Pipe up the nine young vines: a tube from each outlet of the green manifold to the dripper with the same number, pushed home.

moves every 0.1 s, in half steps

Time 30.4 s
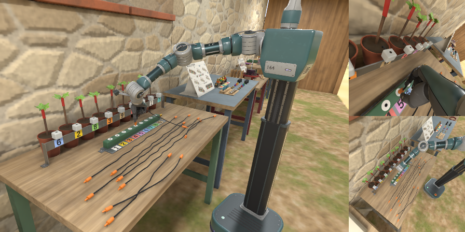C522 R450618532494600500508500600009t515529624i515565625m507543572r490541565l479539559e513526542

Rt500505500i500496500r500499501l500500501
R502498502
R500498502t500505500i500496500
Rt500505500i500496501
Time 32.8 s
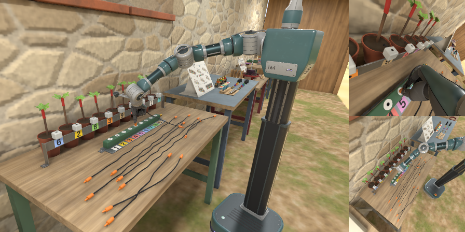C522 R449620531493600501508500600000t515540626i516555627m507544568r490541560l479540555e514529539

hold
R508514498
R506498499
R506490499
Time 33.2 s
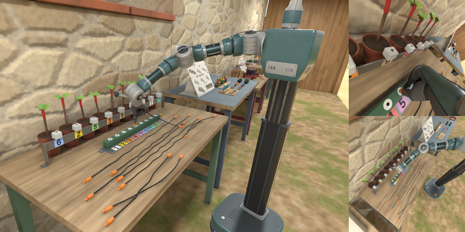C522 R449619531494600501508500600000t515540626i516555627m507544568r490541560l479540555e514529539

R506492501
Rt501514496i503484495m500500499r500501499l500500499
Rt501513496m500500498r500501498l500501498
Rt500510497i502487496
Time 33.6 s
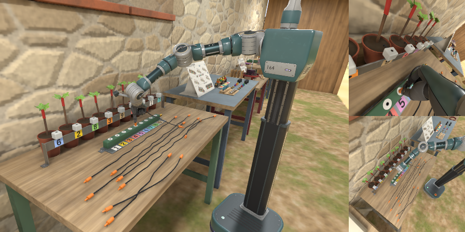C522 R450619531494600500508500600000t516540626i517555627m507544567r490542559l478541554e513528541

Rt500510497
Ri501488496l501500501
R506494501m500500501r500500501
hold
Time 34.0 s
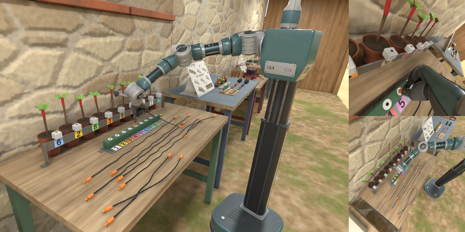C522 R450619531494600500508500600000t515540626i516554626m507544566r490542559l479541553e513527541

hold
R506496501t500512496i502487496
Rt501513496m500500499r500500499l500500499
Rt501514496i503486495
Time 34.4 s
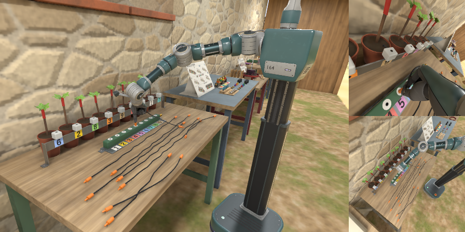C522 R450619531494600500508500600000t515539626i516554626m507544567r490542559l479541554e513527541

Rt500508497i501491497m500500501r500499500l500499500
Rt500497499i500502499m500499505r500500503l501499504
R504488501t499490499i498508499m500499507r500500504l500499504
R507478503500500498500t500489499i499510499m500500506r500500504
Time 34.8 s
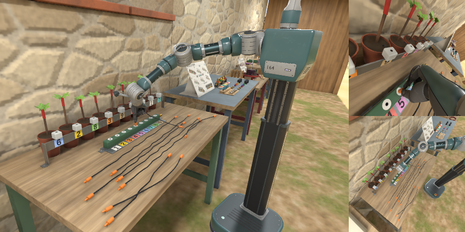C522 R450619531494600500508500600000t515538625i516556626m507543569r490541561l479540555e513527542

R517464505499502496500t500491499i499510499m500500502r499500503l500500502
R531460510500504492500t500496500i499507499m500500502l500500502
R555462519498508482500t500499500i500502500r500500502
R579470528497512474500i500499500
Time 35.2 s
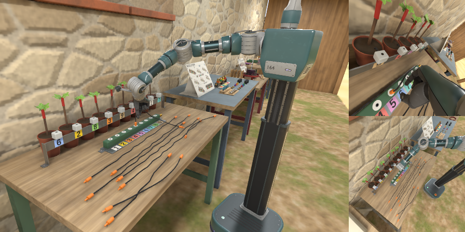C522 R454612533498600500509500600011t515529624i515567625m507543574r490541564l478540558e513521549

R604478538497516466500r500499501
R622488544496518460500i500498500r500499501l501499501
R630498546493520458500
R631506548493520457500e521496559
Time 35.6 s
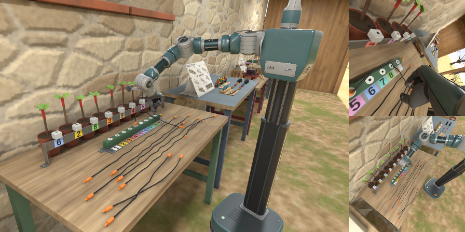C522 R480609542526597495522499597010t515529624i515565625m507543574r490540566l479539560e517518564

R631514548491520457500e521496553
R628520545489522457500
R619522543488520462500
R602520538489516468500
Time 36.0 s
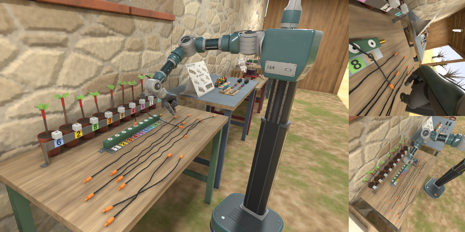C522 R506612551551585483535497594010t515529624i515565625m507543574r490540566l479539560e522517575

R578516529491512477500
R551510518495508485500
R526504509496506493500
hold
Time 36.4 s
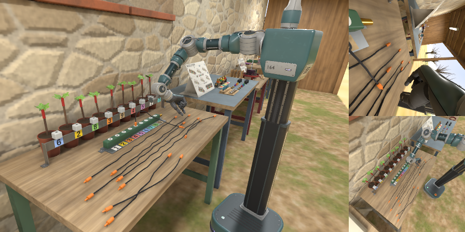C522 R518614555559577476541497591010t515529624i515565625m507543574r490540566l479539560e524518580

hold
hold
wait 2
R502500500
R502502500
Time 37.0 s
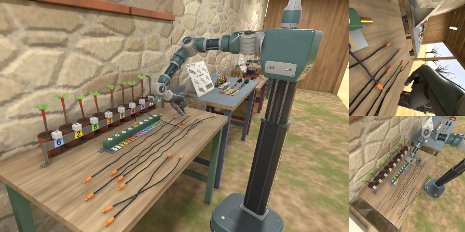C522 R518614555559577476541497591010t515529624i515565625m507543574r490540566l479539560e524518580

hold
hold
hold
R500510500500498500500
R498524498
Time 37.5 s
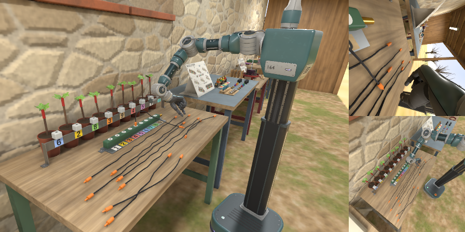C522 R517616555559577476541497591010t515529624i515565625m507543574r490540566l479539560e524518579

R494546499500496500500
R492562500500494500500
R492566500500494500500
R494562499
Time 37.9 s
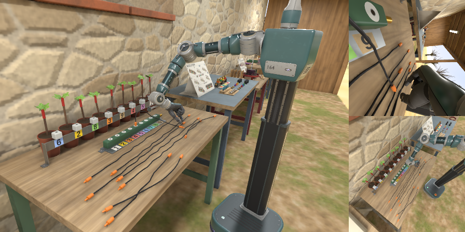C522 R515629555561576478537497593010t515529624i515565625m507543574r490540566l479539560e521526570

R498550500500498502500
R502536500
R502522500
R502514500
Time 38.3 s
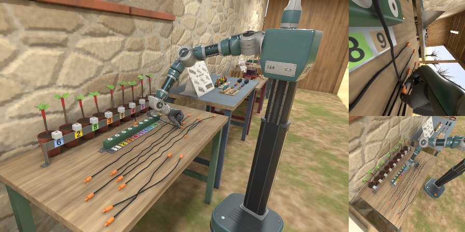C522 R515636555561577478537497593010t515529624i515565625m507543574r490540566l479539560e520532565

R502506500
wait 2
Rt501504500i500496500
hold
Rt501505500i500496500
